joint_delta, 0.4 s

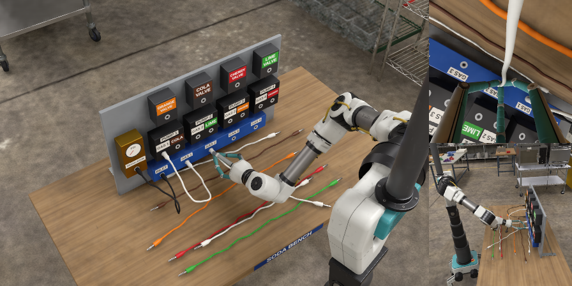R joints 57 35 -120 88 -22 -75 42, 664 -192 67, 92 -20 -34, 22 98 0, 3, tips 0 -9 199, 5 3 199, -7 5 197. Torso joints 468. Base. Camera -214 737 1492, 47 -50 -73, -73 -68 -1

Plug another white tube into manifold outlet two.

R498502505502497496499497t500512497i485491494m511493497 B500500500
